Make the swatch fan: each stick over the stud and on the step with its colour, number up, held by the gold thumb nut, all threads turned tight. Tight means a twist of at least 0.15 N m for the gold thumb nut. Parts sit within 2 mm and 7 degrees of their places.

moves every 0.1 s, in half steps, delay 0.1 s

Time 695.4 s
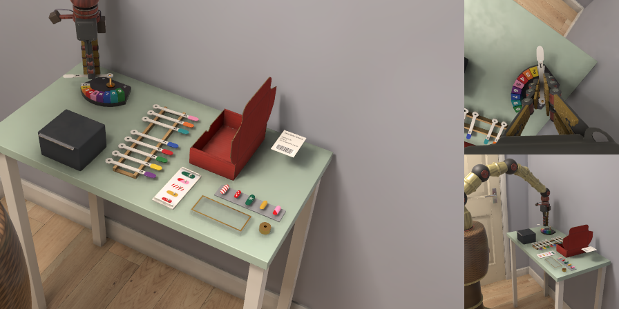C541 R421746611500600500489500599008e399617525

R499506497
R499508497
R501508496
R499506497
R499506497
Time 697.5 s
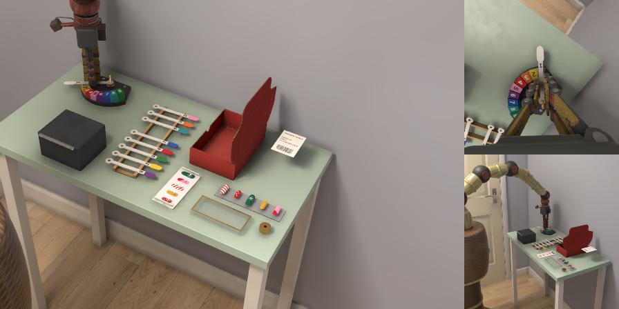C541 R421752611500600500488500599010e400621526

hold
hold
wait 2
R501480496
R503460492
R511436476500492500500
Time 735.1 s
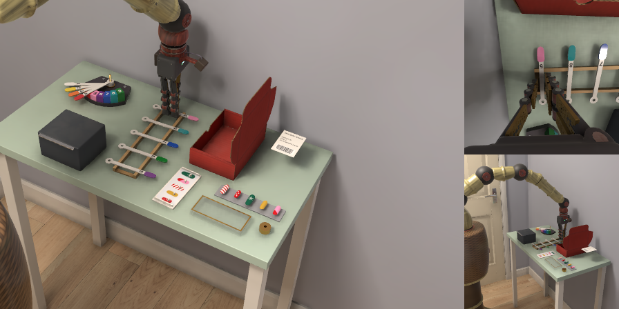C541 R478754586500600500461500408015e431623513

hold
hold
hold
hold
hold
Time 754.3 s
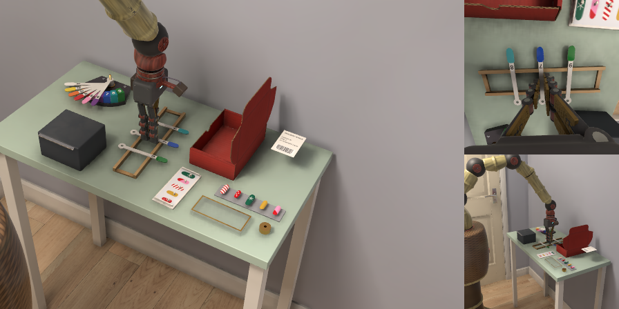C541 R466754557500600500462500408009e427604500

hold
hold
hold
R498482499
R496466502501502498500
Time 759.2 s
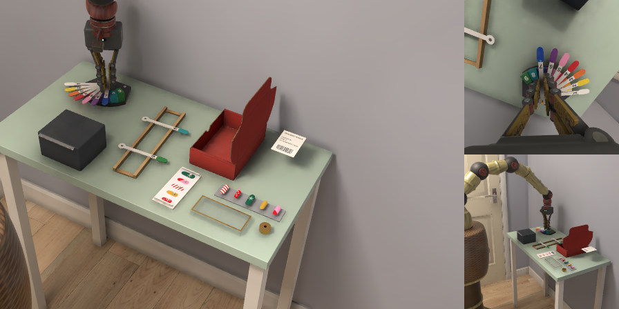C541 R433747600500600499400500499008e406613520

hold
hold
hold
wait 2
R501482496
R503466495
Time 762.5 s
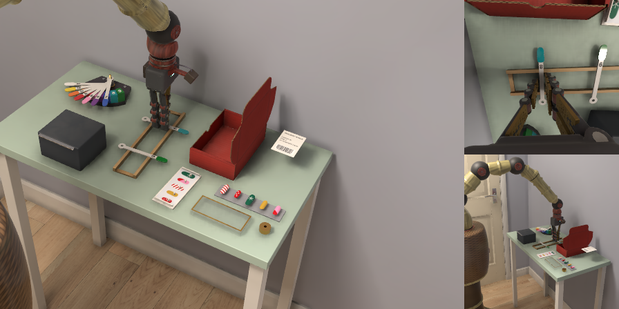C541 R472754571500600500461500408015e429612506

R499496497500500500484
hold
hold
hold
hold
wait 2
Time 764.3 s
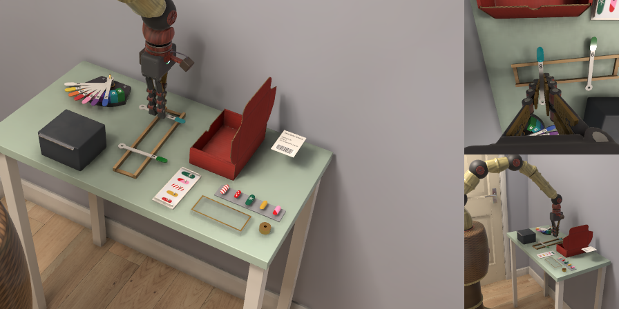C541 R469744574500600500454500411008e425605505

R401460574499582502500
R400476576499582502500
R408492571501574503500
R420506560502560501500
R441520547502538501500
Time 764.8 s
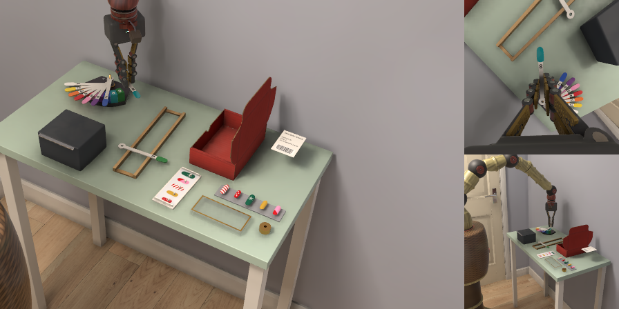C541 R445735592501600499409500458008e411604513

R459532530502520501500
R480534513
R493526503
R499512497
hold
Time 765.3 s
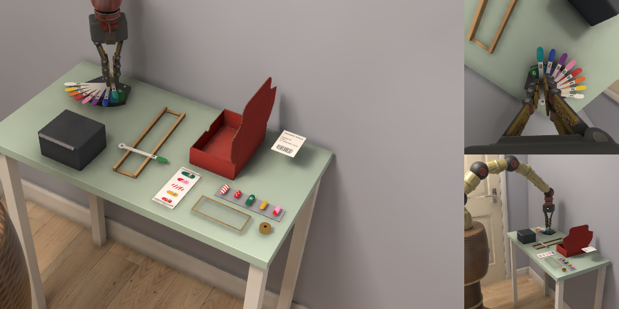C541 R436743600500600499403500475008e407611518

R499496497
hold
hold
R501498498
R501498498
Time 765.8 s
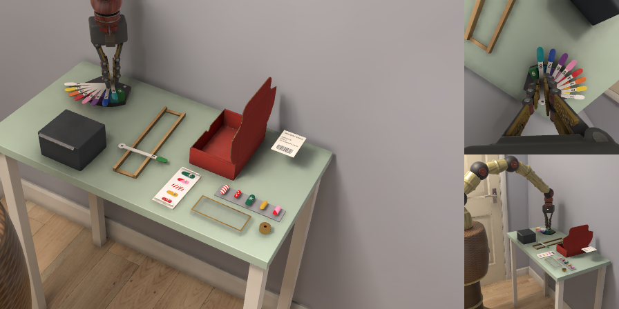C541 R436744600500600500403500475008e407612519

R501500498
R499500497
R499502497
hold
R499500497
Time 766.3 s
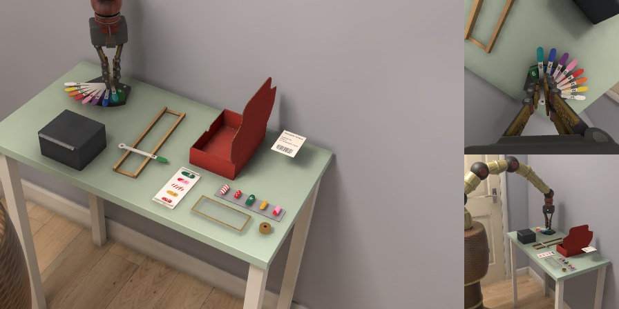C541 R436745600500600500403500475008e407612519

R499502497
R501504496
R501506496
R501502498
hold
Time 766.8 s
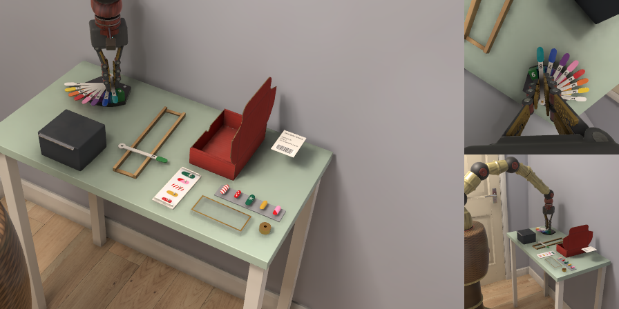C541 R436746600500600500403500475008e408613519

hold
hold
R501496496502500501510
R501496496500500500507
hold
hold
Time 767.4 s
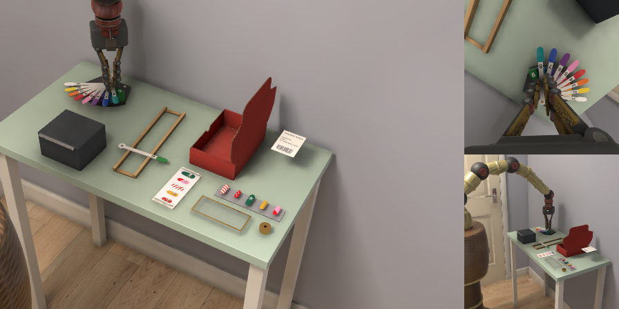C541 R436746600500600500403500475008e408613519

hold
hold
hold
hold
R499480497
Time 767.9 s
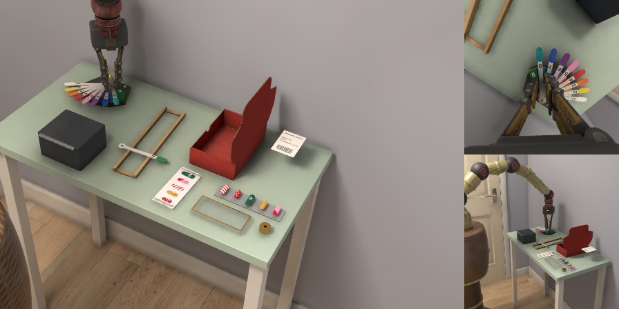C541 R436746600500600500403500475015e408614519

R503462492
R511442472503498499500
R521438442500492500500
R535448410500474500500
R546472386500452500500
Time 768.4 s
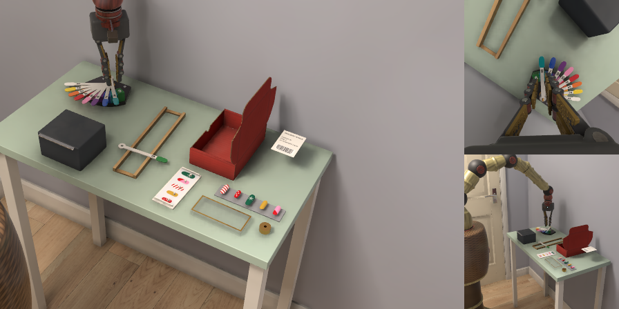C541 R439736593500600500404501471015e408605514

R550492372499438502500
R553500372497432501500
R553508375498430499500
R551518378498432499500
R546524389498438499500
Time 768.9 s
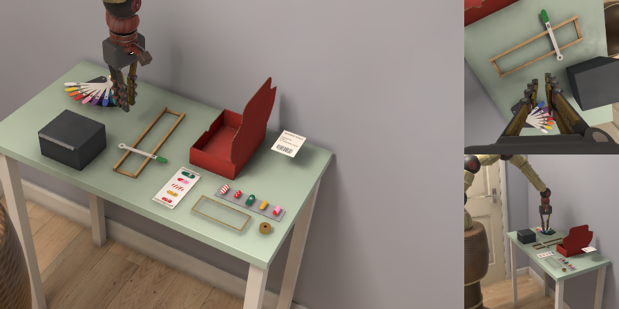C541 R451735562500600501434501425015e414591498

R542530403498450499500
R533536428498466499500
R523542450498482499500
R512538474
R503530488
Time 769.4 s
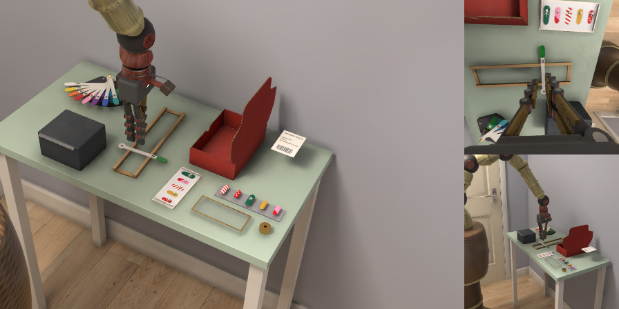C541 R460745543499600501461500408015e421591490

R501514496
hold
hold
hold
R500510500
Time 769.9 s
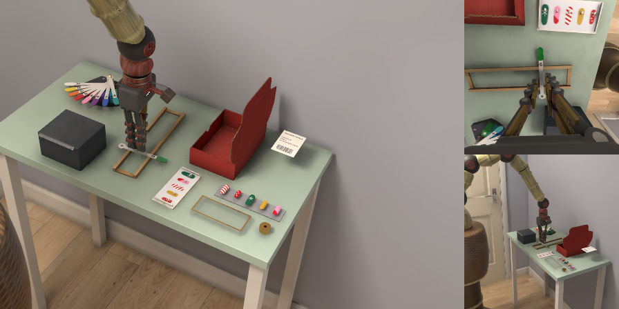C541 R460748542500600500461500408015e423593491

R500524500
R501528498
R501522498
hold
R498502496
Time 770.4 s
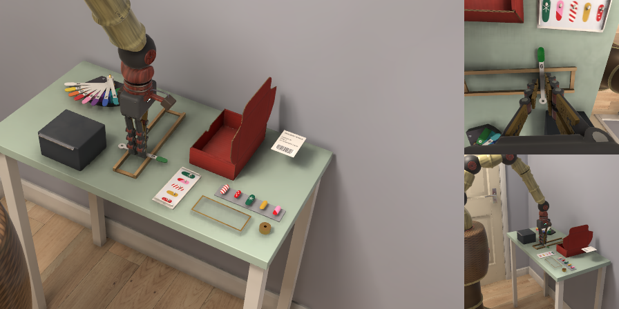C541 R460754543500600500461500408015e424597493

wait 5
R501498498
hold
hold
hold
R499496497500500500484
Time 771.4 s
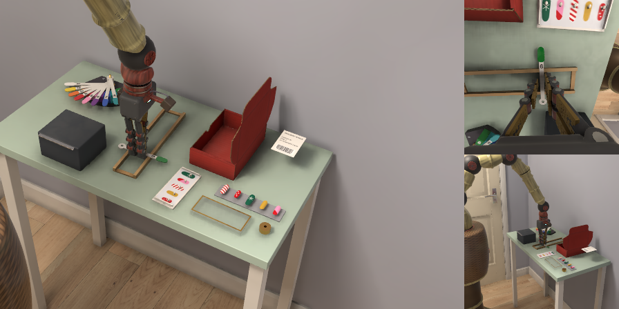C541 R460754543500600500461500408015e424598494

hold
hold
hold
hold
hold
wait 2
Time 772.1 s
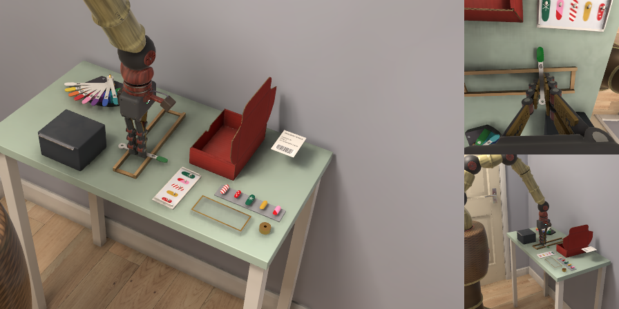C541 R460754543500600500461500408009e424598494

hold
hold
hold
hold
R500480500
R498460503
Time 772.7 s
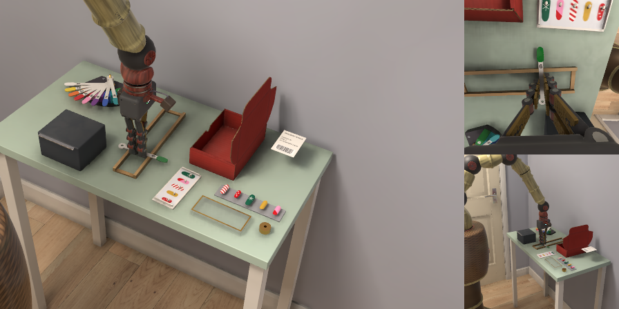C541 R460754543500600500461500408008e424598494

R492438523500506500500
R484432550500514500500
R476436585500528500500
R467448610500540500500
R461458622500546500500
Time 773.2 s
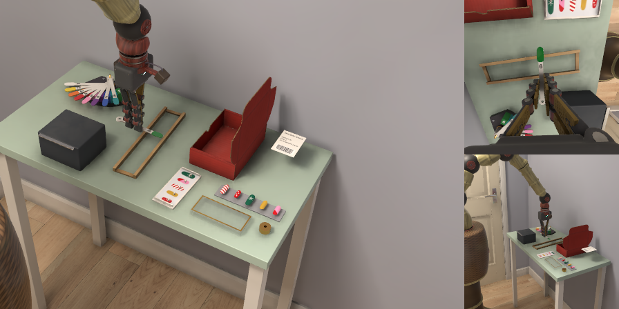C541 R456740555500600500449500414008e419592494

R458466623502548501500
R455476621502550501500
R452488617503548502500
R453500608503540502500
R458510594503532499500
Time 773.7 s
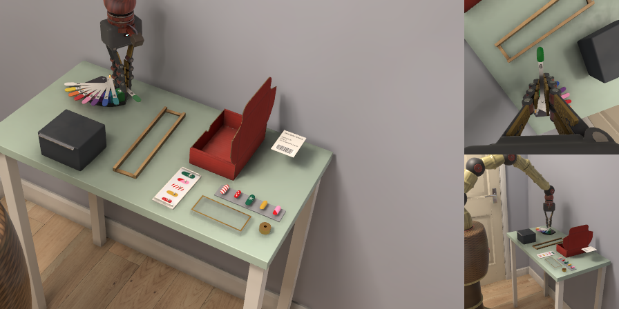C541 R445734587500600499418500442008e412599508

R467524572503518499500
R477534550503508499500
R489534524
R497526505
R499512497
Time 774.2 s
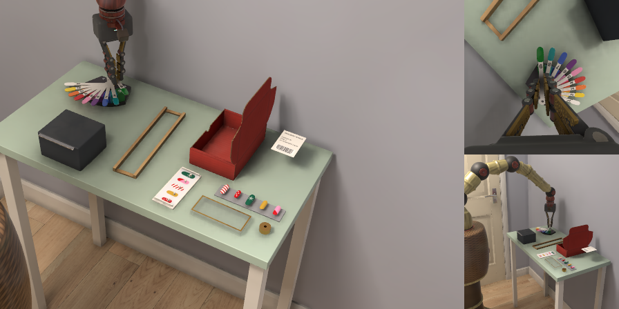C541 R439742602501600500412500453008e408612519

R501504496
hold
hold
hold
R501498496
R501500496
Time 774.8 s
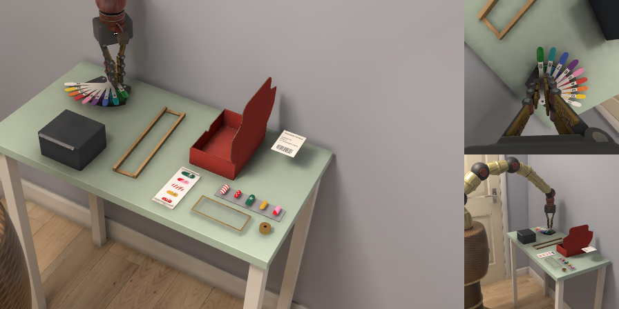C541 R439744602500600500412500452008e409613519

R501502496
hold
R501500496
R501500496
R501502496
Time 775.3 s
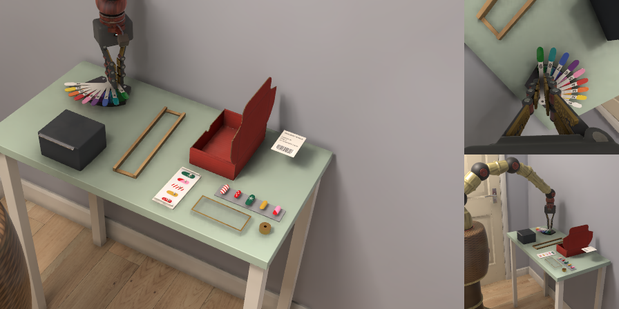C541 R439745601500600500412500452008e409614519

R499502497
R501502498
R499502497
hold
hold
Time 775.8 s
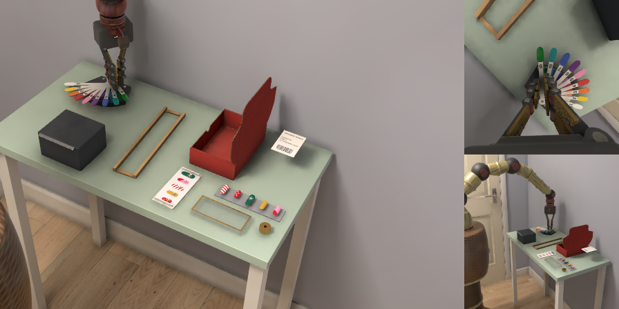C541 R439746601500600500412500452008e409615520

hold
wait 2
R501496498500500500510
R501496498500500500507
hold
hold
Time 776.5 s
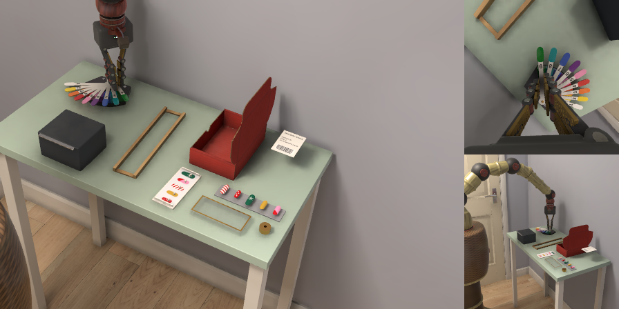C541 R439746601500600500412500452008e409615520

hold
hold
hold
hold
R501480496
R505464489
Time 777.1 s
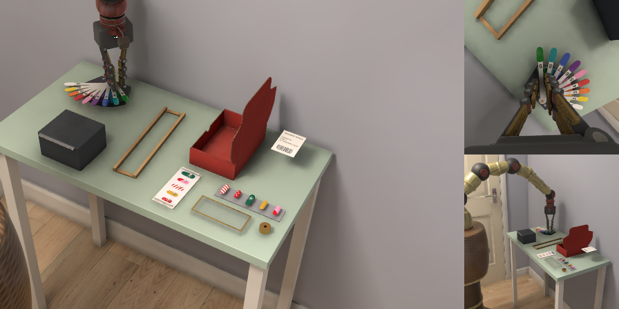C541 R439746601500600500412500452015e409615520

R518448469
R534446444500500500520
R552454420
R565466401
R569482390499504502500
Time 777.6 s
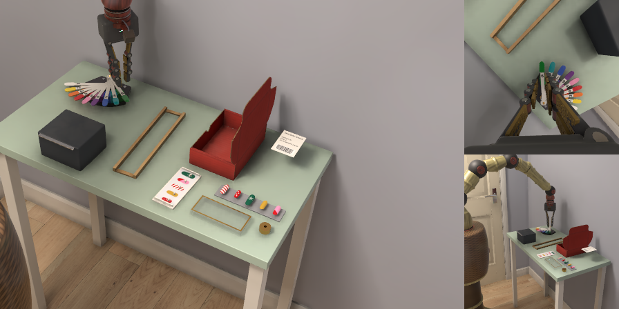C541 R445736592501600501412501452015e411604512

R572488389499506502500
R571494388500512500500
R571496388498518499500
R572496387498522499500
R573496388498524499500
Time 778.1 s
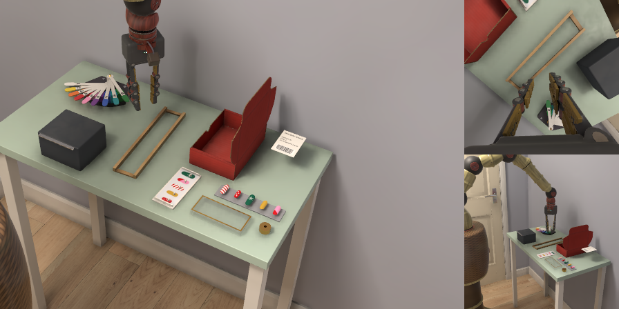C541 R463734564500600501409500460035e420593497

R573498388498524499500
R572498389498524499500
R572498389497526501500
R572496389500526500500
R572496389498526499500
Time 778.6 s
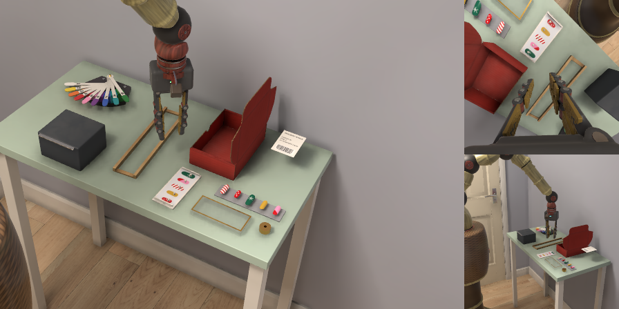C541 R481734536500600501402500480035e430589483

R574498391498524499500
R577498393498524499500
R581500395498524499500
R588502402498524499500
R592506410498524499500
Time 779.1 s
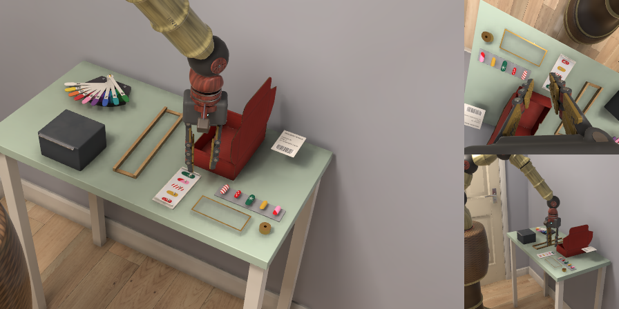C541 R501734509500600501400500502035e440588469

R599512421498522499500
R601516430498516499500
R595520443498510499500
R586524453
R562532467
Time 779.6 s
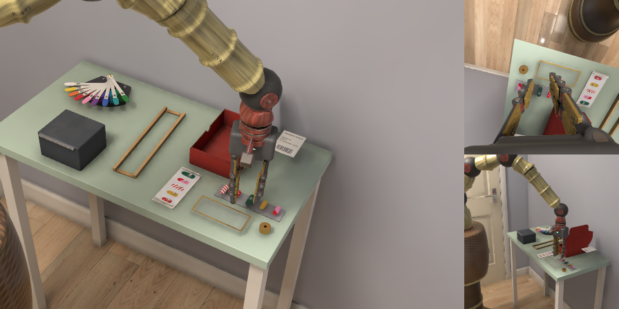C541 R526738489499600501402499518035e454597459

R543536478
R521532490499500497500
R508524495
R500512500
hold
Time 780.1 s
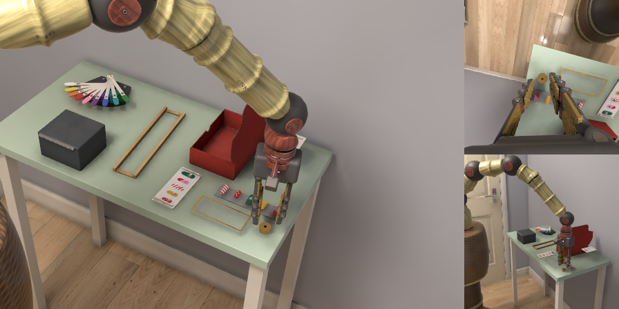C541 R536747484499600500402499519035e462606457

R497496501
hold
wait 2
R496496499
R494496501
hold
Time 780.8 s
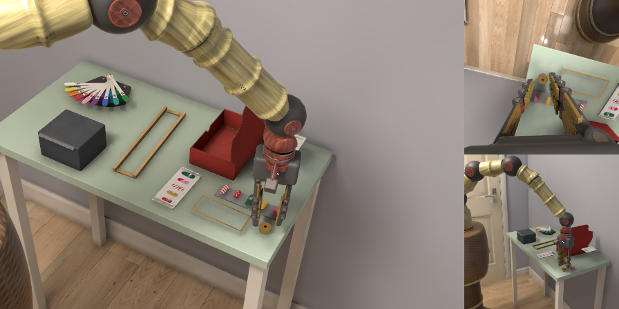C541 R536747484500600500402500519035e462607457

hold
hold
R497506501500514500500
R496518502500526500500
R496528502500526500500
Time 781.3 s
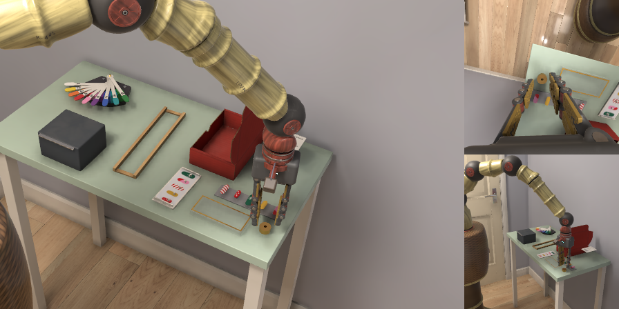C541 R536748484500600500402500522035e462607458

R497528501500516500500
R496522499
R497516498501502498500
hold
R498500499
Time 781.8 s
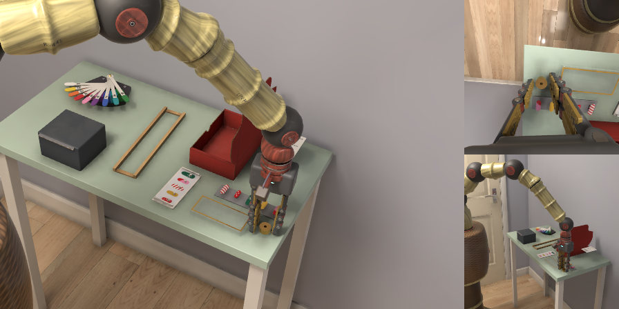C541 R536755485500600500406500534035e464611459

hold
R497496501500500500464
hold
hold
hold
hold
